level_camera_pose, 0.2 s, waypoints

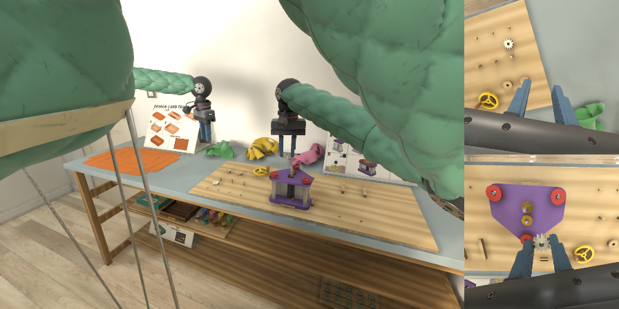R 179 286 731, 0 100 1, -98 0 22, 26. L -128 268 927, 0 100 0, -57 0 82, 34. Base. Camera 458, -2 36 93, 100 5 0
R545571433500600501402500522026 L468567482500600500443500582034 B500500500

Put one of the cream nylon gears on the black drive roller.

R546567420500600500400500510000 L468567482501600500444501583034
